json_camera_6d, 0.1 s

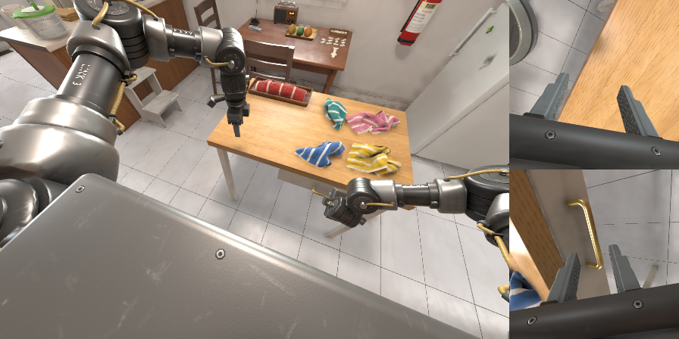R 322 128 724, 22 -1 98, -30 95 8, 36. L -63 -171 689, 0 48 88, 14 -87 47, 60. Base. Camera 1490, 0 -54 -84
{"right": {"position": [0.322, 0.128, 0.724], "rotation": [0.928, 0.313, -0.202, -0.303, 0.950, 0.078], "gripper": 0.036}, "left": {"position": [-0.063, -0.171, 0.689], "rotation": [-0.991, -0.117, 0.069, 0.136, -0.871, 0.472], "gripper": 0.060}, "base": [0.000, 0.000, 0.000]}

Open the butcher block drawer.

{"right": {"position": [0.325, 0.126, 0.742], "rotation": [0.928, 0.314, -0.199, -0.304, 0.949, 0.078], "gripper": 0.033}, "left": {"position": [-0.062, -0.170, 0.689], "rotation": [-0.991, -0.117, 0.069, 0.136, -0.871, 0.472], "gripper": 0.060}, "base": [0.000, 0.000, -0.001]}
